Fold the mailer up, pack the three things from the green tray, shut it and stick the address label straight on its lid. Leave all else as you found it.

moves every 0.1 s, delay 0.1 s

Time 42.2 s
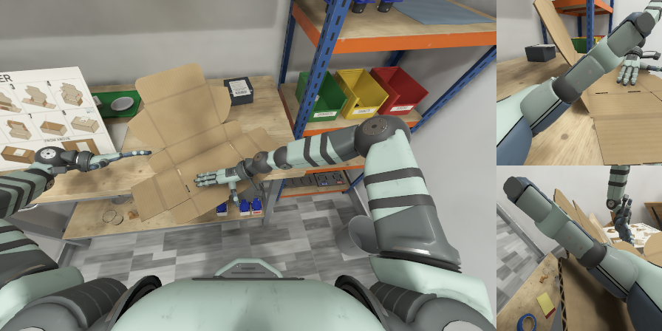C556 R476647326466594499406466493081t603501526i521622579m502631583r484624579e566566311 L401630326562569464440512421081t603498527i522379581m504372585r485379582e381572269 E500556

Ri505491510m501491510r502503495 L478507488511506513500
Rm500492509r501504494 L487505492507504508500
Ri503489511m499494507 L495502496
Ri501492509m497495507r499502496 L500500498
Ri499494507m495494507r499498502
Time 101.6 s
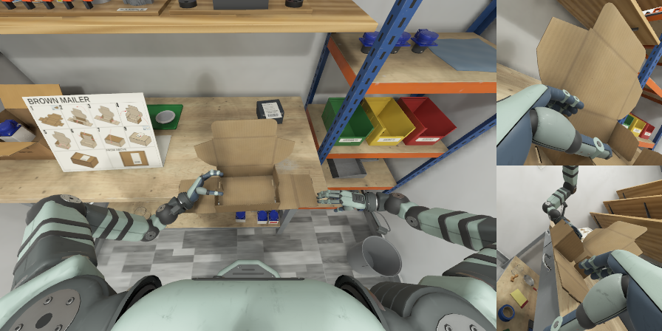C556 R577659312442580514422441518081t513489603i518588604m503590605r490591602e624579263 L474643325600507506504523403060t516496607i518424606m505422605r495420602e393599282 E500556

R512511497501503507500
R510512498501503506500
R509511498501503506500
R510512497501503506500
R506519498501503504500
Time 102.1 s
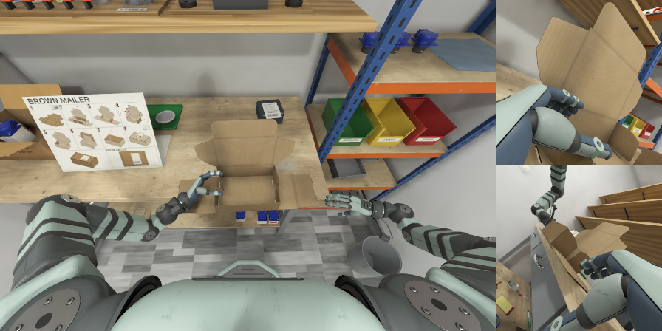C556 R585664311434573519430431520081t513489603i518588604m503590605r490591602e621595261 L474643325600507506504523403060t516496607i518424606m505422605r495420602e393599282 E500556

R498527499
R493524501
R494517502
R496510502
hold
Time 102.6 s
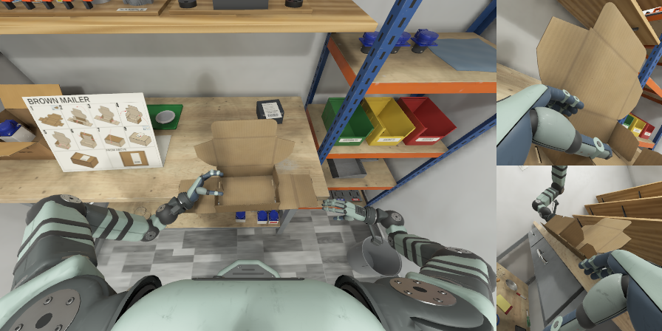C556 R584675311433571520432430521081t513489603i518588604m503590605r490591602e614611258 L474643325600507506504523403060t516496607i518424606m505422605r495420602e393599282 E500556

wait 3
R499499500
hold
R499499500
hold
hold
R493499500
R486499500
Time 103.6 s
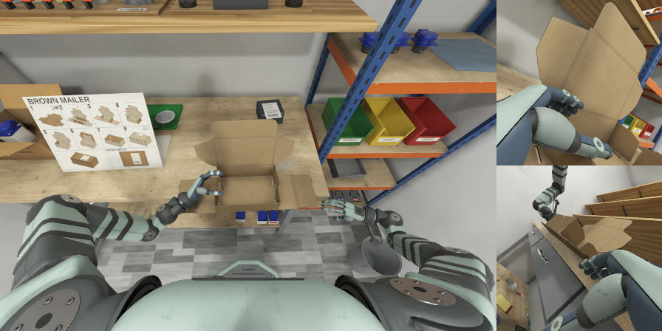C556 R584676311433571520432430521081t513489603i518588604m503590605r490591602e614612259 L474643325600507506504523403060t516496607i518424606m505422605r495420602e393599282 E500556

R479499500500501501500
R473498500
R476491500501500501500
R482483500501499502500
R486477500501499503500
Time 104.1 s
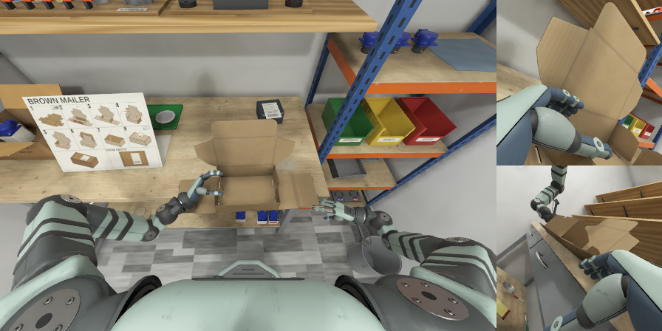C556 R573674311432570522433428521081t513489603i518588604m503589605r490591602e616606263 L474643325600507506504523403060t516496607i518424606m505422605r495420602e393599282 E500556

R488474500501498503500
R486474501501497504500
R483475502501496506500
R482476503501496506500m501501501
R482478504502496506500
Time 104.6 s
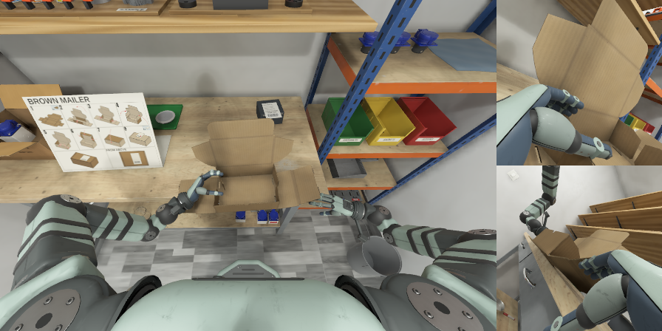C556 R566660311425563520439423517081t513489603i518588604m503589605r490591602e619596265 L474643325600507506504523403060t516496607i518424606m505422605r495420602e393599282 E500556

R486484503502497505500
R490490502501498503500
R494494501
Rm500501499
Ri500502499
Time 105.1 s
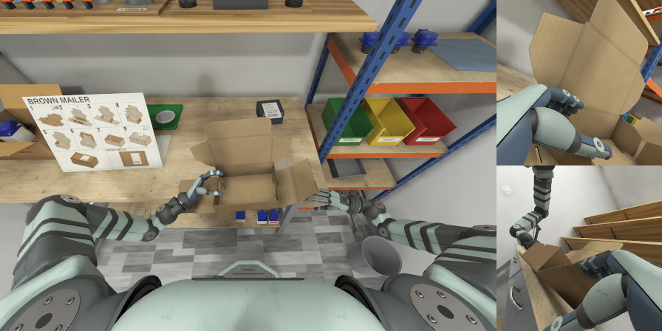C556 R559653313420557518444418512081t513489603i518588605m504590606r490591602e619594266 L474643325600507506504523403060t516496607i518424606m505422605r495419602e393599282 E500556

hold
Rm499502499
hold
Ri500503499
R499501500
hold
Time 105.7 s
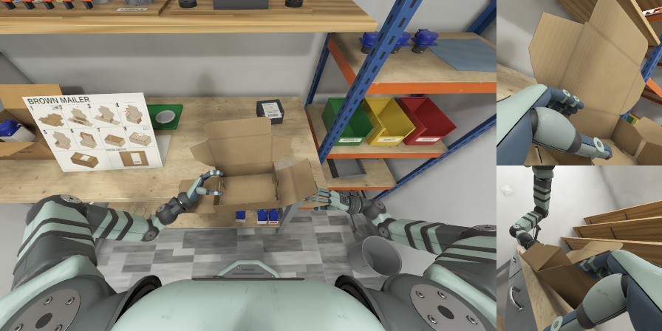C556 R560653313420557518444418512081t513489603i518587605m503590605r490591602e620594266 L474643325600507506504523403060t516496607i518424606m505422605r495419602e393599282 E500556

hold
hold
R489492505500499503500t500503501i500497501m500497500r500497500
R479486510501498506500t500506502i500493501m500494501r500493500
R475484512502499506500t500509501i500491500m500491500r500491500
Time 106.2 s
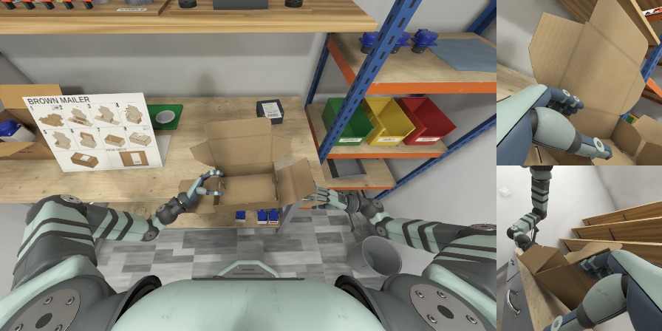C556 R558652313419556517446417512081t513490603i518587605m503590605r490590602e619595267 L474643325600507506504523403060t516496607i518424606m505422605r495419602e393599282 E500556

R474485513501499506500t500510500i500492499m500489500r500490500
R474487514501499506500t500510500m500489500r500489500e493507509
R473488513501499504500t499510500i500496499m500489500r500489500
R474489513500499502500t499511500i500496500m500489500r500489500
R475491512500498500500t500509500i500495500m500495500r500495500
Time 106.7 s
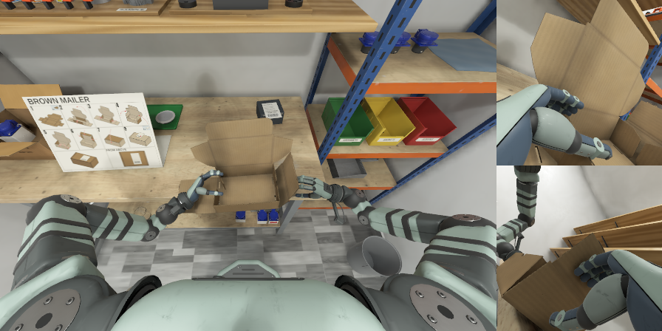C556 R543643321412545517455411508053t513506605i518571605m503572605r490572602e615598273 L474643325600507506504523403060t516496607i518424606m505422605r495419602e393599282 E500556

R476495508500497498500t500503500i500495500m500495500r500496500
R477497505500496496500t500499500i500499500m500499500
R480498504499495494500t500507499i500496500m500497500
R483499504499495493500t501517497i500492499m500495499
R485501504499495492500t502523495i500489498m500493498
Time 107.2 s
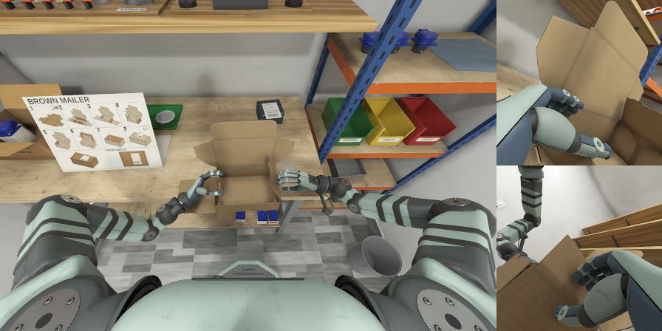C556 R531641325414550510450414506037t513514604i518562605m503566605r490566602e612594280 L474643325600507506504523403060t516496607i518424606m505422605r495420602e393599282 E500556

R487502504499495490500t500495501i500505501m500501501 L497507499497500500500
R489502504499495489500i500509501m500504501
R490501504500495488500t499485502i500510501m500504501 L498507499
R492500504500495488500t500494501i499507501
R492501503500495487500t500498500i499505501
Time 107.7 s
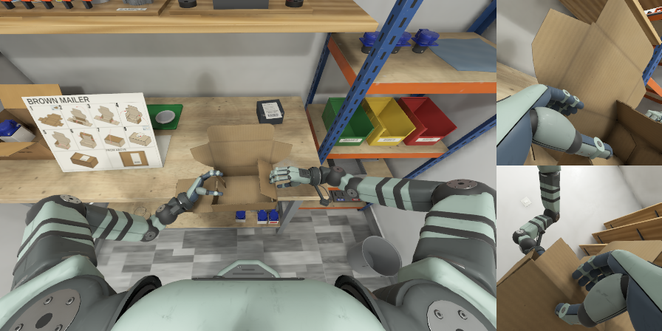C556 R526641327424565502435424501040t513513604i518566605m503565605r490566602e609585286 L474643325600507506504522403060t517496607i518424606m504422605r494417602e393599282 E500556

R492503501500496485500i500501500
R491505499500496484500t500501500i500497500
R493508499500497484500
R495510500501499483500i500497500m500502502
R496511501501500484500e490485509
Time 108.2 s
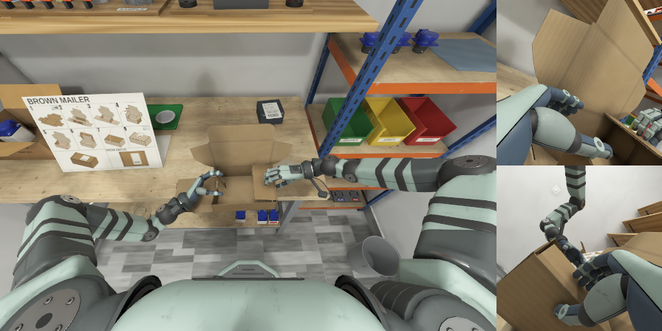C556 R523644328445583497417445496040t513513605i517567606m503565605r490566602e605573292 L474643325600507506504522403060t517496607i518424606m504422605r494417602e394599282 E500556

R497511502501500485500m500501501
R498512502502500487500
R498513502503500488500
R498513500503500489500
R498512499503500490500
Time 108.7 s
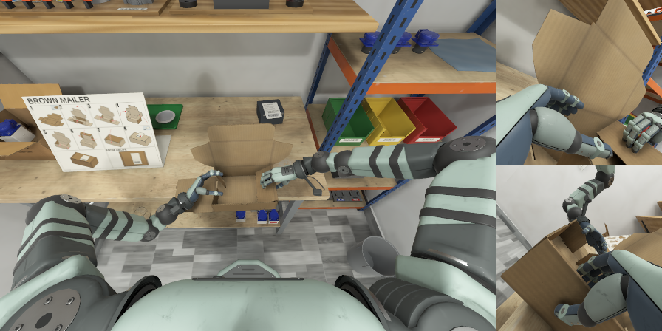C556 R522650329467594501406467494041t513513605i518567606m503567606r490566602e599565297 L474643325600507506504522403060t517496607i518424606m504422605r494417602e394599282 E500556

R500511499503501489500i500498499m500498499
R502509499503501487500
R505508500503501486500i500497499
R507507501504501486500
R507505500504501488500
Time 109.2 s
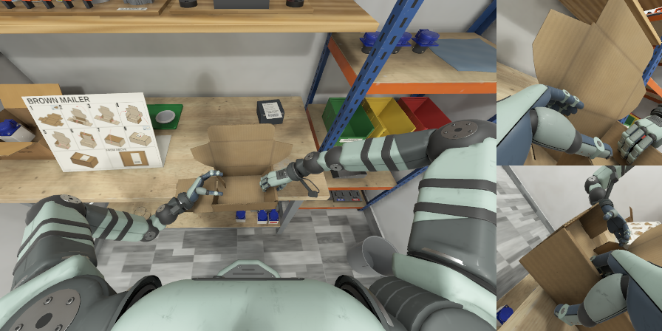C556 R524655329490599507401490494040t513513605i517566605m503566605r490566602e592559300 L474643325600507506504522403060t517496607i518424606m504422605r494417602e394599282 E500556

R507503500503501489500
R506503500502501493500i500497501
Rm500496500
Ri500494501
R505504501499500499500i500493500m501495500r499498500
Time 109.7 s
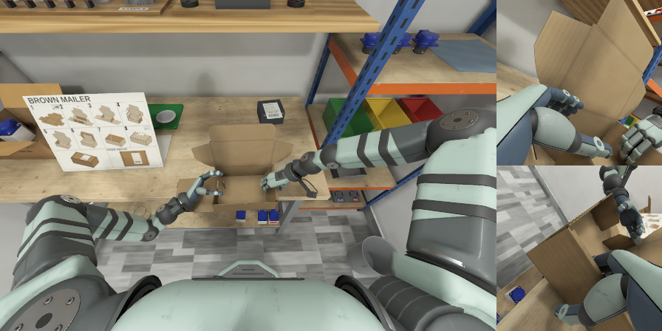C556 R526655329502599512400502495043t513513605i518569605m503568605r490567602e589554302 L475643325600507506504522403059t517495607i518424606m504422605r494418602e395599282 E500556

hold
R505504500i500491499m500494499
Rm500493499r500498500
Ri500491499r500498500
Ri500491499
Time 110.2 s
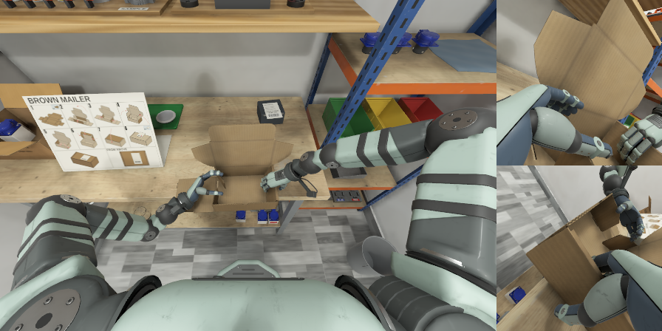C556 R526655329502599511400502494042t513513605i518568605m504567605r489566602e589554302 L475643325600507506504522403059t517495607i518424606m504422605r494418602e395599282 E500556

Ri500491499m500493499
Rt500501500i500494500m500496500
R505504500t500504500i500499500m500499500
R504504500t500505500i499500500m500501500r501500500
R503504501500501498500t500505500i499500500
R501504501500501497500t500505500i500499500
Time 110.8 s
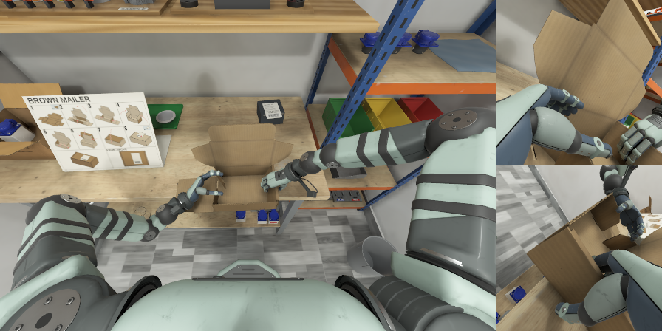C556 R526655329502599511400503495039t513516605i518568605m503567605r489566602e588554302 L475643325600507506504522403059t517495607i518424606m504422605r494418602e394599282 E500556

R499503501501500497500t500505500i501500500m500500501r500499500
R499502501501500497500t500505500m500500501r499500500
R498501501500501497500t500505500m500499500
R497501502500501498500m500499499
R498500502501500498500t500504499
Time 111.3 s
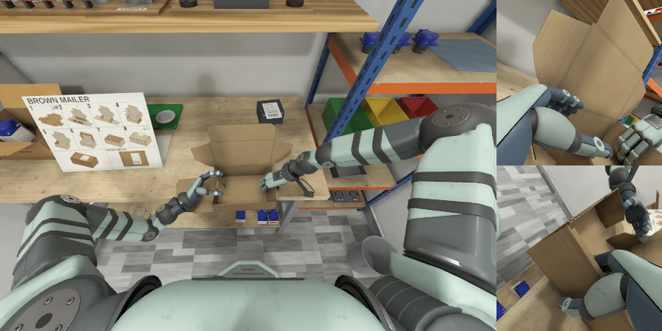C556 R525656330508599512400508496033t513524605i518570605m503569606r489567602e585553303 L474643325600507506504522403060t517495607i518424606m504422605r494418602e394599282 E500556

R499500500t500504500
hold
hold
R500500500t500507497i499494500m500497500r501499500
Rt502520491i499486498m500493499r501497500
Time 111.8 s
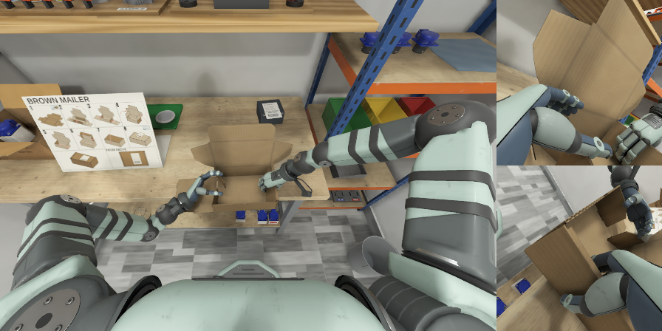C556 R524656330509599513401510496029t513527605i518570605m503569605r489567602e583553303 L474643325600507506504522403060t517495607i518424606m504422605r494418602e394599282 E500556

Rt504531483i499479496m500489498r501495499
Rr500495499
Rt504530484i499480496m500490498r500495499
Rr500496500
R497498500500500501500t504529484m500492498r500496500
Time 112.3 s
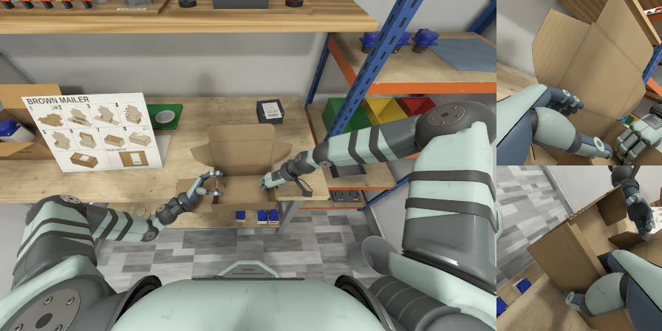C556 R524657330509599513401510496015t513534602i517562605m503562604r490561601e583553303 L474643325600507506504522403060t517496607i518424606m504422605r494417602e393599282 E500556

R496498500500500503500t504527485i500484495m500492498r500496500
R497498500500499505500i500484495r500496500
R498498500500499506500t503522488m500494499r500497500
R498498500500500506500i500486496r500496499
R497498500500499506500t503523487i500485496m500494498r500496499
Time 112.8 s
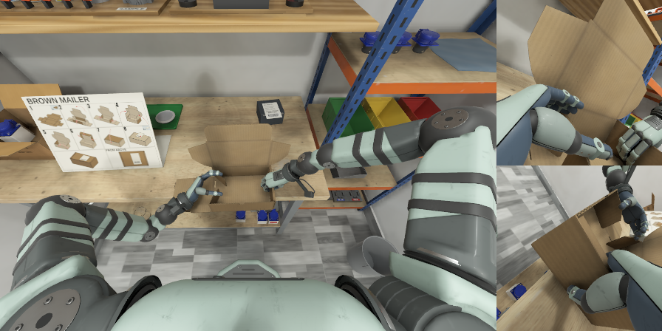C556 R525657330503599512400503495004t514540601i518557604m503557604r490557602e586555302 L474643325600507506505522403061t516496607i518424606m504422605r494415601e393599281 E500556

R497497500500499505500t503524486i499485495m501493497
Ri499485495
Rm500493498
Rr500496499
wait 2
R497499500503500502500t502521488i499487496m501494498
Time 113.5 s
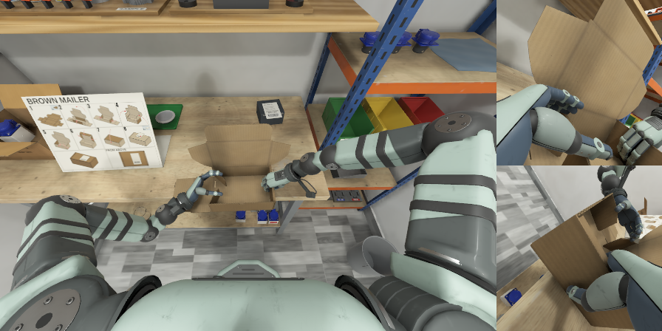C556 R524657330498599512400499494004t514540602i518556605m503556604r489556602e588556302 L474643325600507506505522403061t516496607i518424606m504422605r494414601e393599281 E500556

R497501499506500502500t501516492i499490497m501496498r500497499
R498503498510500503500t500512495i500493498m500498499r500498499
R498507498513499504500t500510496i500495498m500499499
R498510498515499504500t499508497i500496499r501499500e513518496
R499513497515499503500t500511495i499497499m500501500
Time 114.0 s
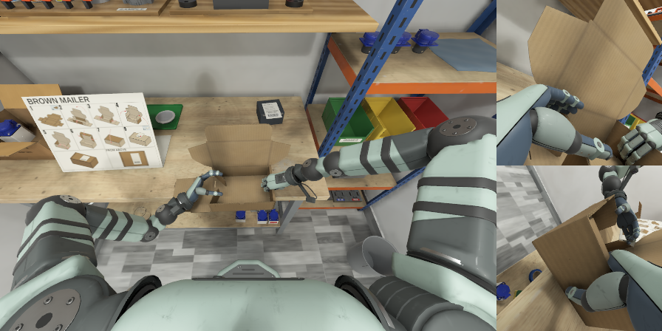C556 R524657331494597525400496494005t514538603i518555604m504556604r489555601e591558301 L474644325600507507505522403061t516496607i518424606m504422605r494414601e393599282 E500556

R500514497512499502500t500510496i500499500
R500516496508499500500
R501517497505499499500t499510496
R501517497
Ri500501500m500501501
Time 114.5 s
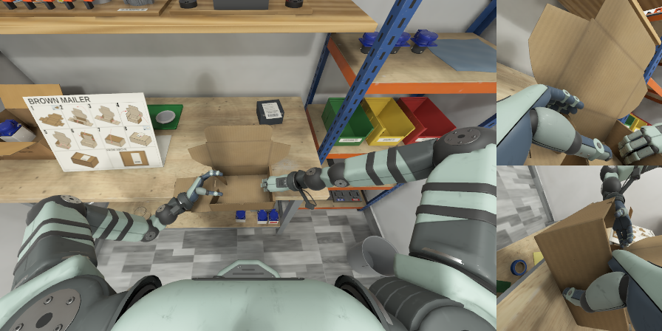C556 R524657332489591539401492493008t515535604i518554604m504557604r490555601e596562300 L474644325600507506505522403061t516497607i518424606m504422605r494415601e394599283 E500556

Rt499510496
Rt499510496r499501500
Rt498498500i500508502m500508501r499508502 L498505500
Rt497474503i500522503m500520502r499520503 L496505501
Rt498462501i500530500m500528500r500525502 L492505502
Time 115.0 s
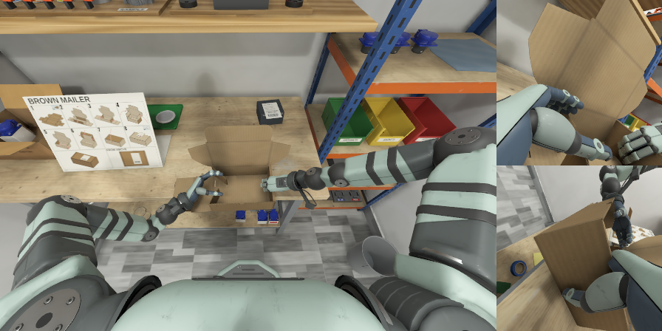C556 R523657332489591539401491493012t515534604i518557605m504559605r489557602e596562300 L474643325600507506505522403061t515497607i518424606m504422605r494415601e394599282 E500556

Rt499462498i500523498r501519500 L489505502
R506512498i500512497m500512498r500516498 L490505502498501501500
R505510498503499499500r500509498 L492505503
R503505498502499500500i500502500m500502500 L494505503
R502498498501499501500 L496505502
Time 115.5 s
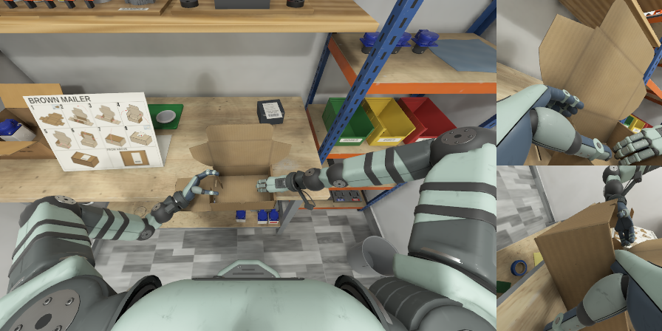C556 R523658331490591540401492492081t513491604i518587604m504588605r489587603e595562300 L470643326600506504503522403061t515497607i518424606m504423605r494420602e393598281 E500556

R500490497500500501500
R498481497496500500500
R495473497490501498500
R495469497484504495500
R495468496481508495500
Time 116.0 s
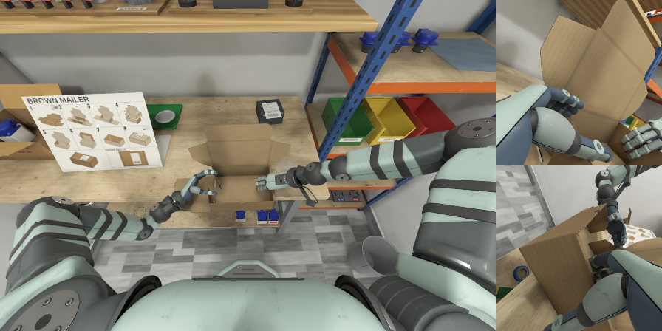C556 R521650329491594531401492493081t513490603i518588604m504589605r489589602e594554298 L469643325600507505503522403062t515498607i518424606m504423605r494421602e391597280 E500556

R495469497481512496500
R497477498485511497500e494486497
R498485499489508498500
R499493500494505499500 L499505501
hold
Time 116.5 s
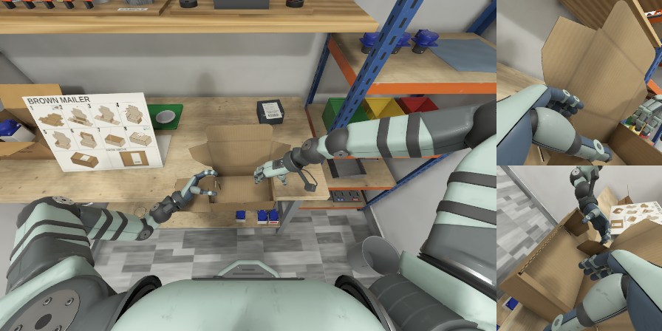C556 R520636327500600502401499512081t513490603i518588604m504589605r489589602e590543296 L469643325600507504503522403062t515498607i518424606m504423605r494421602e392597280 E500556

hold
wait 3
R501501500
hold
hold
hold
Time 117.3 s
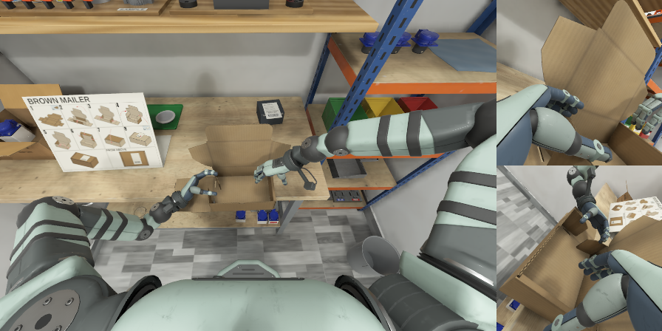C556 R520635327500600500401500513081t513490603i518588604m504589605r489589602e590543296 L469643325600507504503522403062t515498607i518424606m504423605r494421602e392597280 E500556

R496501500500502500500 L499500501t498501500i500499500m499498501r498497500
R492501501500505500500 L499495500t498506499i500494500m499494501r498495500
R487501502500509499500 L496487499500500500500t499511497i500489498m499490500r498491500
R483500503500512499500 L492481497t500511497i500489498m499490499r498494500
R481500502500514499500 L483484493503501502500t500508498i500492498r498496500
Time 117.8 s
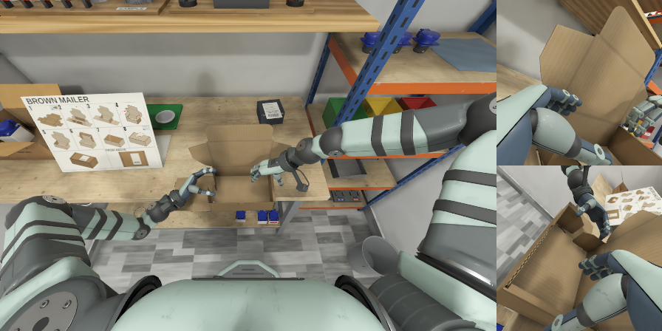C557 R517636327500600500402501521081t513490603i518588604m504589605r489589602e588543296 L469641325600507505503521402073t513503605i518418606m504417606r492415602e390594278 E500556

R481501501500514499500 L475490491506503504500r498497500
R481501502500514499500 L474499491510506509500m500499500
R481502504500514499500 L476506491515509515500
R484505504500511499500 L479508491518510517500
R488509502500508499500 L481509491519510518500
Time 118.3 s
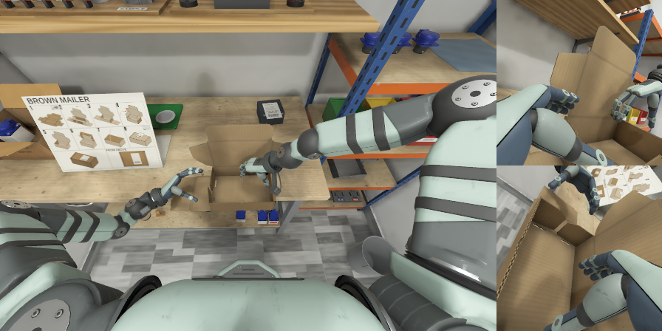C557 R505637329502600498412503548081t513490603i518588604m504589605r489589602e578542301 L455639320597524497487539409081t513511603i518410604m503410605r490410602e384586272 E500556

R493515500501505500500 L481510490518510518500
R497519499 L481509489518510518500
R498521499 L482509490519510518500
R498521500e495521509 L482509490519511518500
R499520500 L482510489518511518500
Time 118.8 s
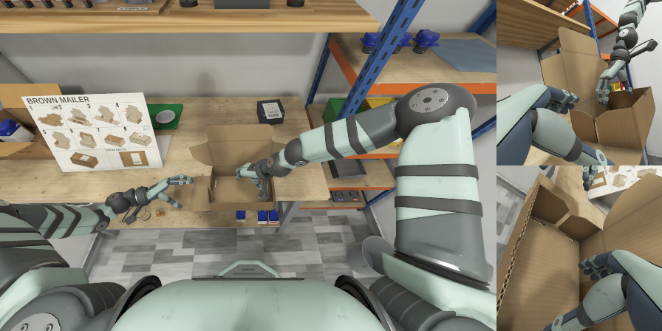C557 R501647330503600499416503554081t513490603i518588604m504589605r489589602e571547305 L443645315581558494454557432081t513511603i518410604m503410605r490410602e382579271 E500556

R499517500 L482509489518510518500
R500513499 L482509489519510518500
R501511499 L481510488519510518500
R501510500 L480511489518509516500
R501510500 L478511490516508512500
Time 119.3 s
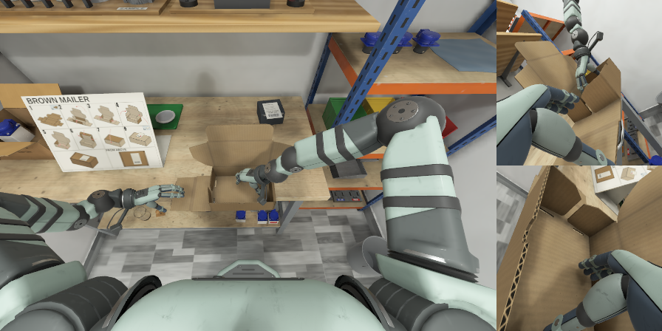C557 R501655330503600499416503554081t513490603i518588604m504589605r489589602e569554308 L431652309556582505424554464081t513511603i518410604m503410605r490410602e384568273 E500556

R501507499 L479511493511504505500
R500504499 L481510496506501498500
R500502499 L482509496504499494500
R501502499 L482508496503498494500
R502502499 L483508497503499494500
